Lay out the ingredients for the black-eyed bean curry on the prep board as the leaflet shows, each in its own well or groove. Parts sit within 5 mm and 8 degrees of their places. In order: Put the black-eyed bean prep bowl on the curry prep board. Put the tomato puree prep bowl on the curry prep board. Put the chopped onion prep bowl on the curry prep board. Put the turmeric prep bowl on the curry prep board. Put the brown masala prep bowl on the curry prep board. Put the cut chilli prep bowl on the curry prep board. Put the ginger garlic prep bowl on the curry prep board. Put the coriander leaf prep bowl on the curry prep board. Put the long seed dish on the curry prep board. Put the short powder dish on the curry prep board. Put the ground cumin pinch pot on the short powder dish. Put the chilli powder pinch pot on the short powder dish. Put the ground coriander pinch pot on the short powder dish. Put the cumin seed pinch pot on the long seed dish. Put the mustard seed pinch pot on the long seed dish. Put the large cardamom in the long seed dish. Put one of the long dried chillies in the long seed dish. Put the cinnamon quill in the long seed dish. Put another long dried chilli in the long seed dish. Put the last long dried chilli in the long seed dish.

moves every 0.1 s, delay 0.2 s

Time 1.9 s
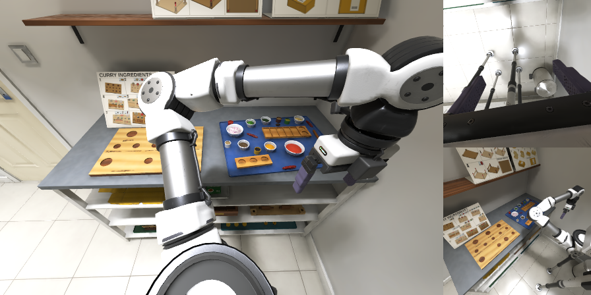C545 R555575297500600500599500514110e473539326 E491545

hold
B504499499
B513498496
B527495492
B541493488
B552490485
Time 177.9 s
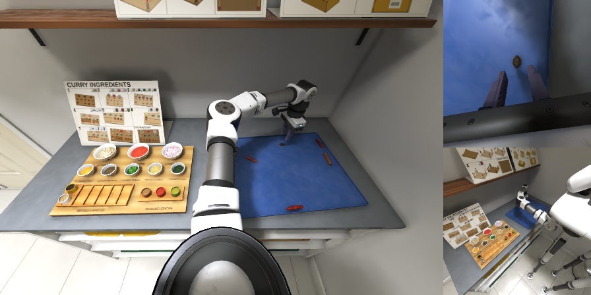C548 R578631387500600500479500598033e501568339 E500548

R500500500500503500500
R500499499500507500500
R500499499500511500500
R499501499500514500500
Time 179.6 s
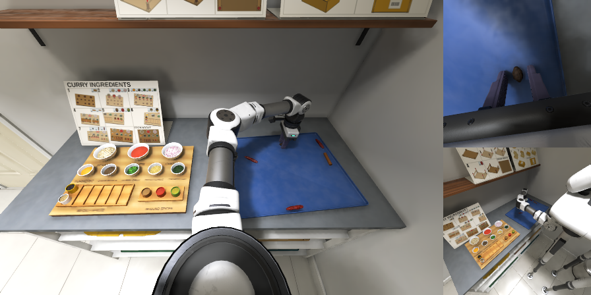C548 R578644387500600500504500600033e502575339 E500548

hold
hold
hold
R500500500500500500496
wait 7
R500490500
R499478500
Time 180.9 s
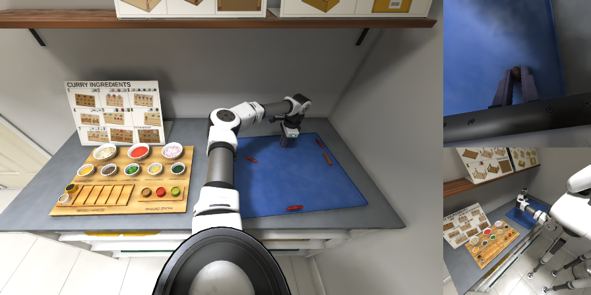C548 R578644387500600500504500600015e502575339 E500548

R495464499500499499500
R488458496500497500500
R472466491500494500500
R458480486500491500500
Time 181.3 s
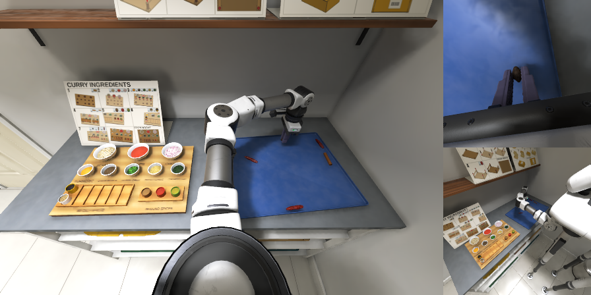C548 R576634386500600500503500600015e500570339 E500548

R449492484499488500500
R447497483499488500500
R446500483499488500500e445499484
R445501482499488500500
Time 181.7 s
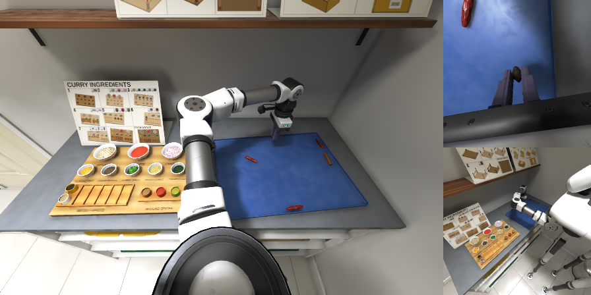C548 R559626381500600501489499599015e483563337 E500548

R445501482499487500500
R445500482500487500500
R446500482500488501500
R446500482499488501500
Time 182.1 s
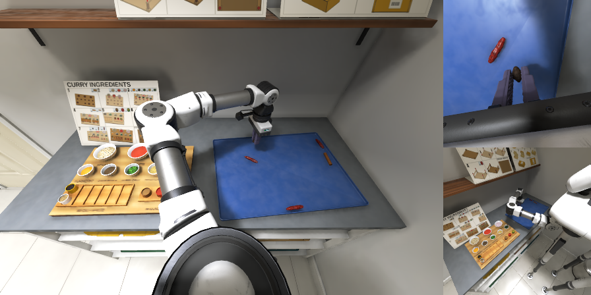C548 R536626373500600500472500596015e461562329 E500548

R446500483499488500500
R446500483500488500500
R446500482500488500500
R446500482499488500500
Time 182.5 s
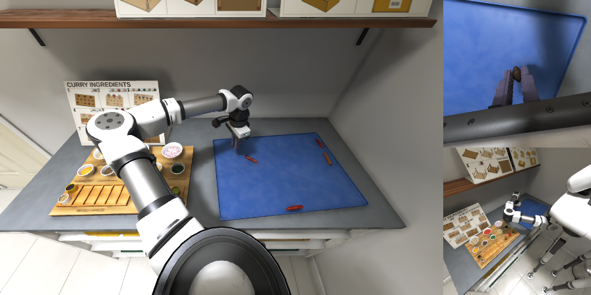C548 R514626366500600500456500590015e442560316 E500548

R445500482499487500500
R445500483500487501500
R446500482500488501500
R447500482499489500500
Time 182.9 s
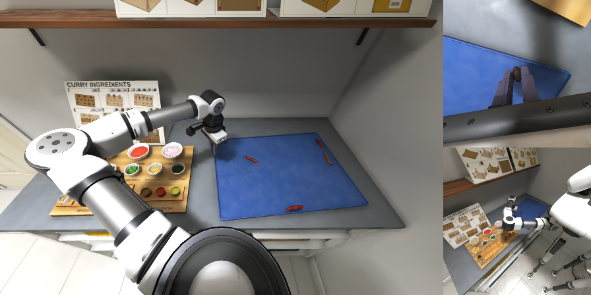C548 R491626359500600500440500580015e427559299 E500548

R446500482499488500500
R446500482500488500500
R446500482500488501500
R446500482500488501500
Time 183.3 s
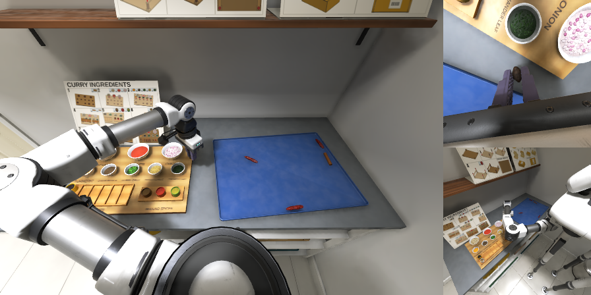C548 R469626352500600500427500569015e418558281 E500548

R446501482499488500500e491505461
R446501482500488500500
R446501482500488500500
R446501482500488501500
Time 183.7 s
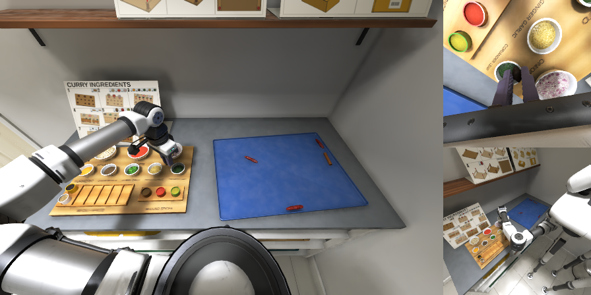C548 R446626344500600500417500555015e413558263 E500548

R446502482499487500500
R446503482499487500500
R446503482500488500500
R446502482500488501500
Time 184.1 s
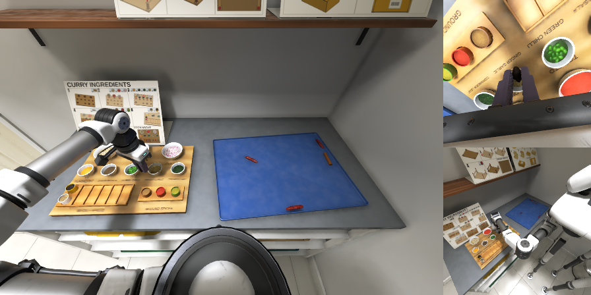C548 R424627337500600499408501539015e411560250 E500548

R447502482500488501500
R447503482500488501500
R446504481500488501500
R447503481500488500500
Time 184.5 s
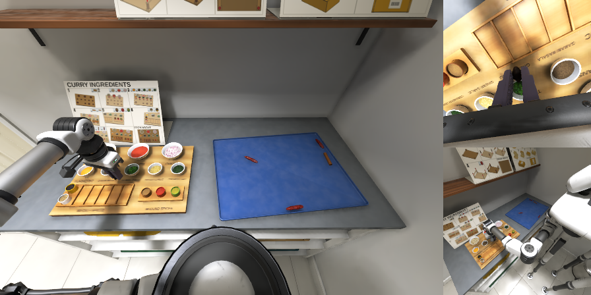C548 R402628330500600499403500522015e411561242 E500548

R449503483500489500500
R453503484500489501500
R464503488499492501500
R476501492500495501500
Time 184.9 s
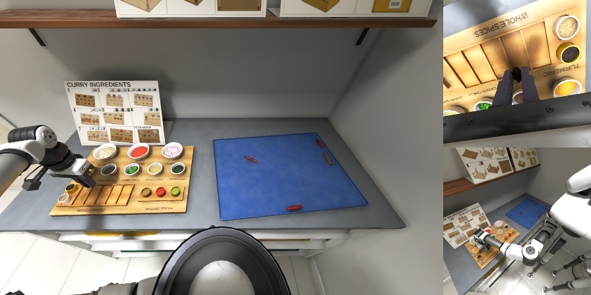C548 R380629323500600500400501506015e411563239 E500548

R488500497500497501500
hold
R500500500500500500500
hold
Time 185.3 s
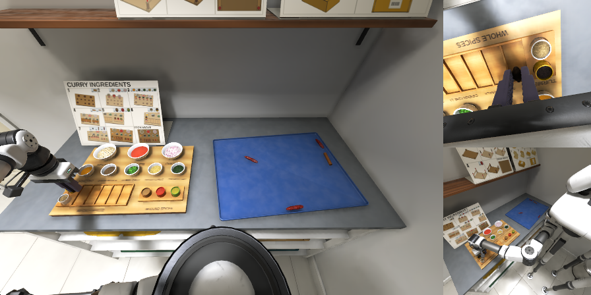C548 R371629320500600499400500498015e411564240 E500548

R500502500
R501509499
R502517498
R502520497
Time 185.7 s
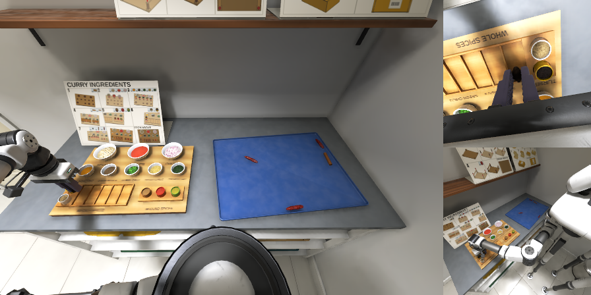C548 R371630320500600499400500499015e411564240 E500548

R501518498
R500510500
hold
R500500500
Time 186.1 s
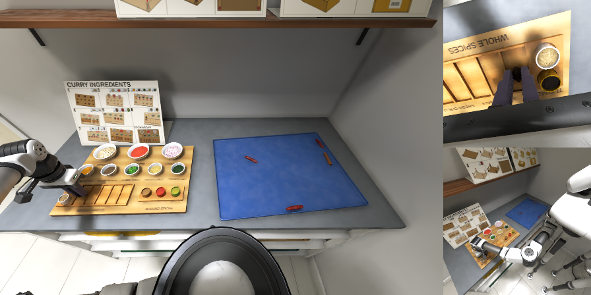C548 R371637319500600499400500499015e411568239 E500548

hold
R500500500500500500510
R500500500
hold
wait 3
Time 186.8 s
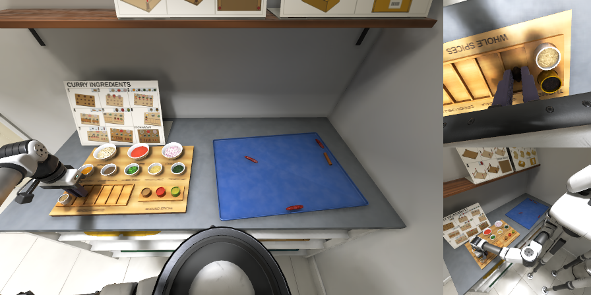C548 R371638319500600499400500499019e411568239 E500548

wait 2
R502490500500500500540
R506480501500500500540
R519474504500500500537
R535476506
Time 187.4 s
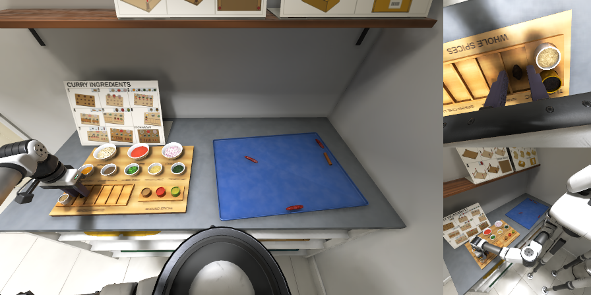C548 R372637319500600499400500499039e411567239 E500548

R548485508500499500500
R554494509
R556500509500499499500e501498496
R557500510500498499500
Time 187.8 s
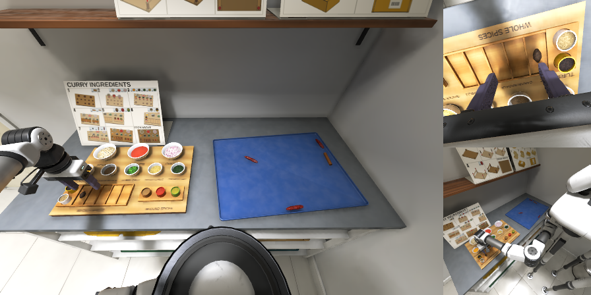C548 R384627321499600499400499498074e412561236 E500548

R557500510
R557500511500499500500
R557500511
R557500511501499499500
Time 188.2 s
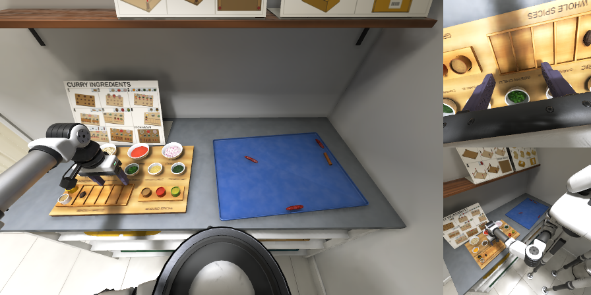C548 R408627325500600499400500496076e413559235 E500548

R557500510
R557500511500499500500
R557499512500499500500
R557500512
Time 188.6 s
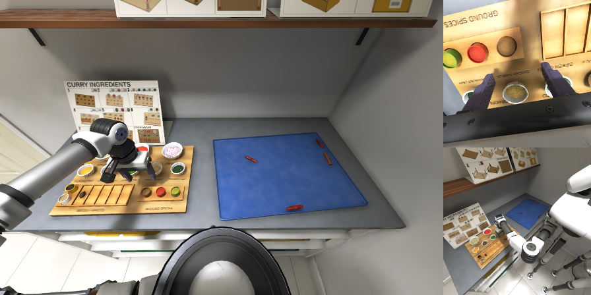C548 R432627329500600500400500495076e412556241 E500548

R557500511500499499500
R558500511500498499500
R558500512
R557500512
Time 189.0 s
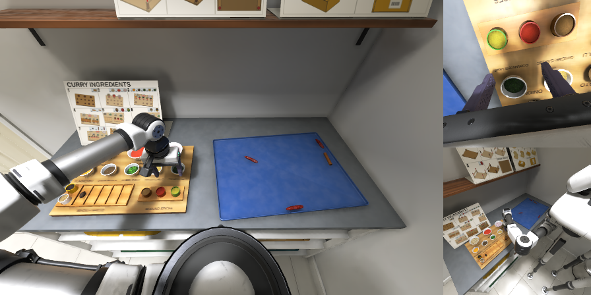C548 R455627333499600500400499493076e413554255 E500548

R557500510500499500500
R557500507e515500548
R558501504
R558501501500499499500
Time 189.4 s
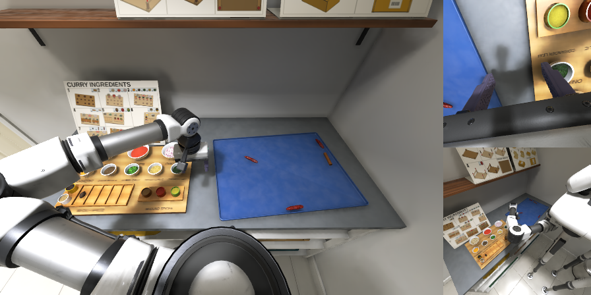C548 R479627337500600500400499491076e417551274 E500548

R558501498
R558501494501499499500
R557502489501499500500
R556502485500499500500
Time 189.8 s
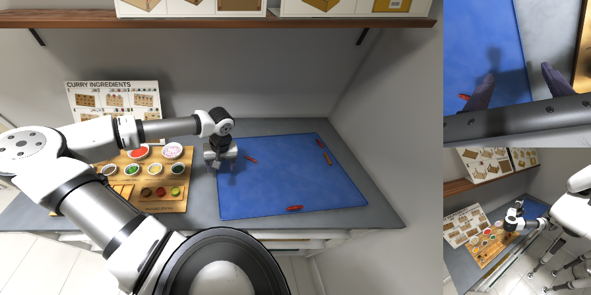C548 R503628338500600499401500490076e426551294 E500548

R555502482500499500500
R554502479500499499500
R553502475500499499500
R551502472500499499500
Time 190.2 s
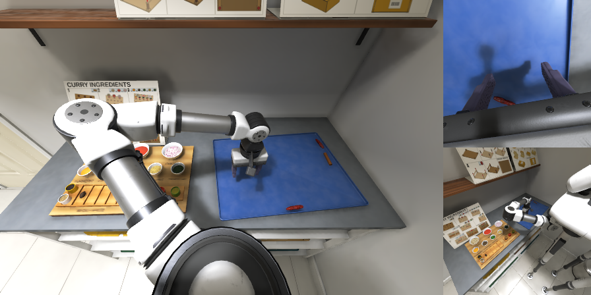C548 R526629332499600500401499488076e441549311 E500548

R550503471500499500500
R550503470500499500500
R548503471
R544502473500499499500
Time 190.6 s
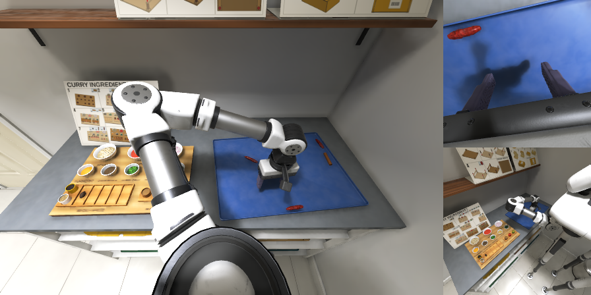C548 R547630320500600500401500486076e460548325 E500548

R534502479
R523501486e527505508
R511501493
hold
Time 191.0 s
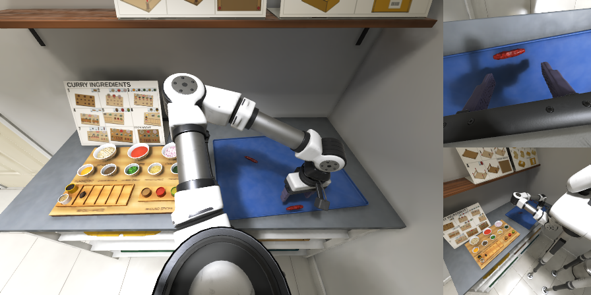C548 R565631309500600500401500485076e481548333 E500548

R500500499
hold
R500501500
R500508499500499500500
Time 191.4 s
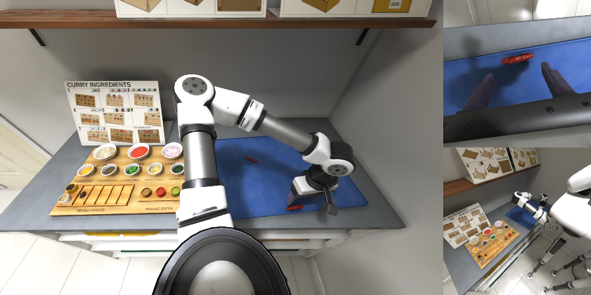C548 R568631308500600500401500485076e484549334 E500548

R499517498500498500500
R499524498
R499527499
R499524499
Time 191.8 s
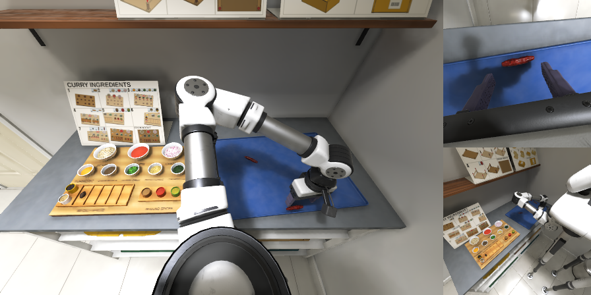C548 R568634307500600500401500484076e485550334 E500548

R500519499
R500510500
hold
hold
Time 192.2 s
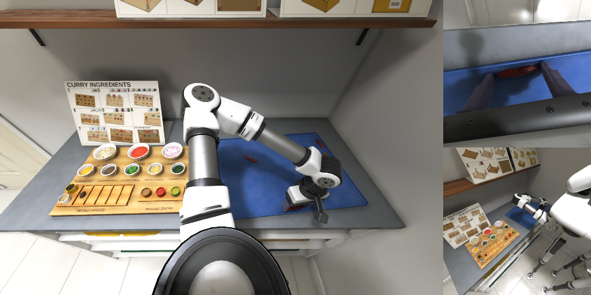C548 R568644307500600500401500483076e487555336 E500548

R500500500500500500486
hold
hold
hold
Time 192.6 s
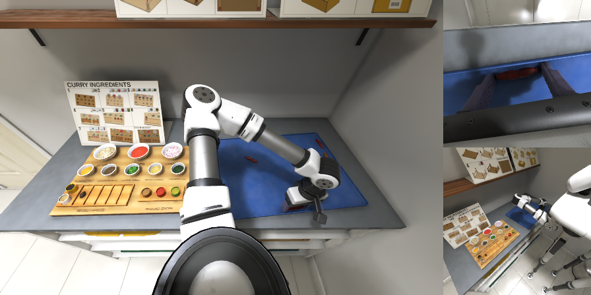C548 R568645307500600500401500483076e487556336 E500548

hold
hold
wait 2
R500490500
R499478500
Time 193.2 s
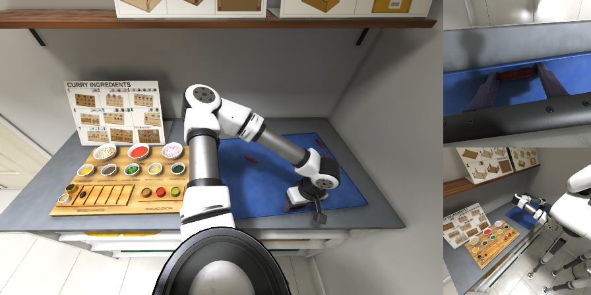C548 R568645307500600500401500483063e487556336 E500548

R496464502
R490457506500502500500
R475465515500506500500
R461479522500510500500
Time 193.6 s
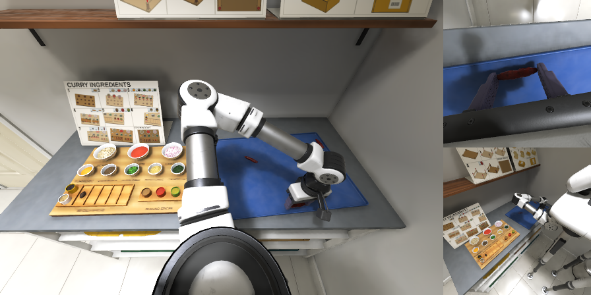C548 R567637307500600500401500483063e485551334 E500548

R452491527499511501500
R450497528499512501500e443509477
R449501529500512500500e445511473
R449501529500512500500e449509470
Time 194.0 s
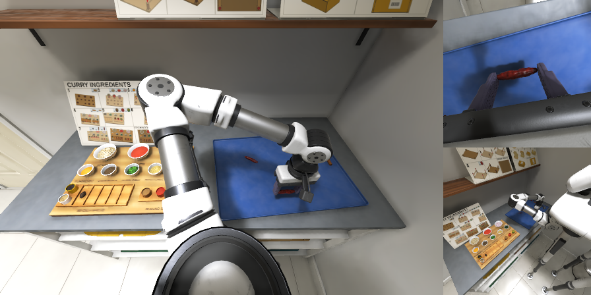C548 R553626315500600500400500495063e466547327 E500548

R448500527500512501500
R448500525500512501500
R447500522500512500500
R445501519500513500500
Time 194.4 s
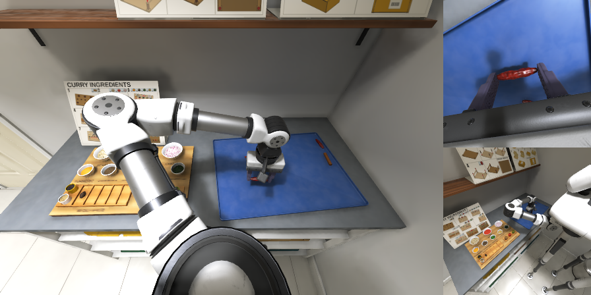C548 R532626327500600499401500513063e444551315 E500548

R443500515501513500500
R443500512500513501500
R443500508500514501500
R443501504500514500500e475509454
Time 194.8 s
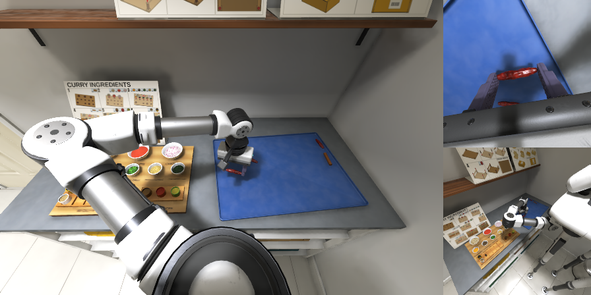C548 R510627335501600500405501530063e428554298 E500548

R442500500500514500500e478510453
R442500497500513501500e482509454
R443500494500513501500
R443500491500513500500
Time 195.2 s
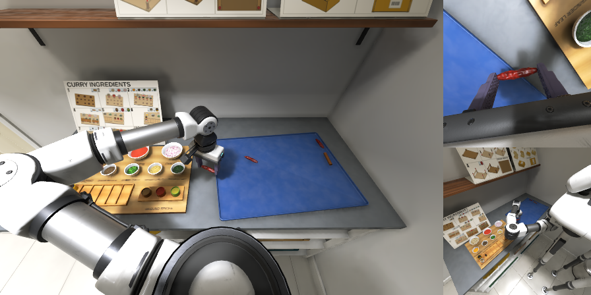C548 R486626337501600500413501549063e417557279 E500548

R443500490500513500500
R443500489500513501500
R443501489500514501500
R443501489499513500500
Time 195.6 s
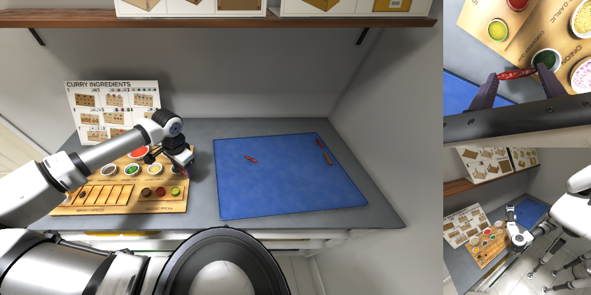C548 R462626335501600500423500564063e412560259 E500548

R443501489499513500500
R444501489500513500500
R444501489500513500500
R444501490500513501500
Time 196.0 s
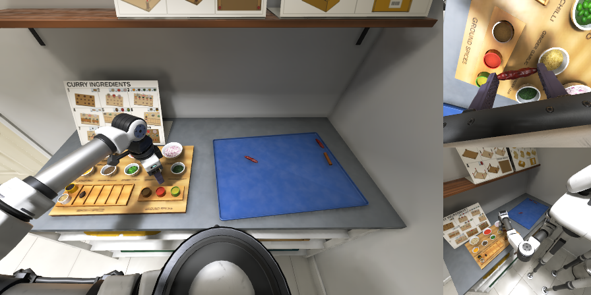C548 R439626330500600499437501577063e411562245 E500548

R444502490500514501500
R443503490500514501500
R443503490500513500500
R444502490500513500500
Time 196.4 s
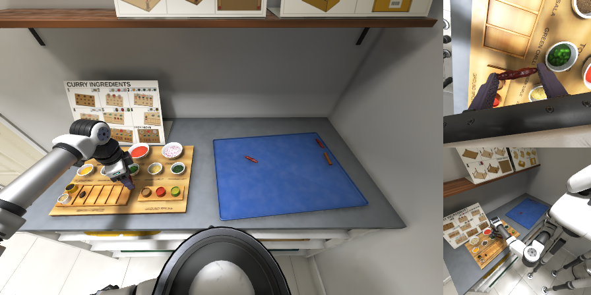C548 R415627327500600500453500588063e412564236 E500548

R444502491500513500500
R444503491500513501500
R444504491500513501500
R444504491500513501500
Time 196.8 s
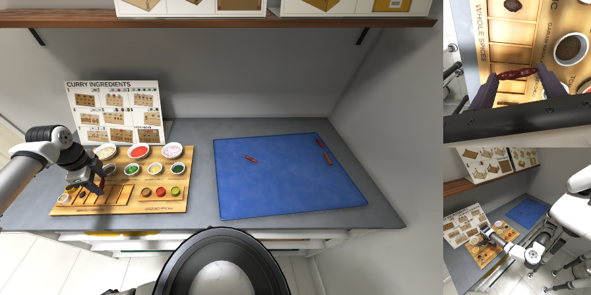C548 R391628323501600500470500595063e412567235 E500548

R446503492500513500500
R451503493500512500500
R462502495500509501500
R474502497500506501500
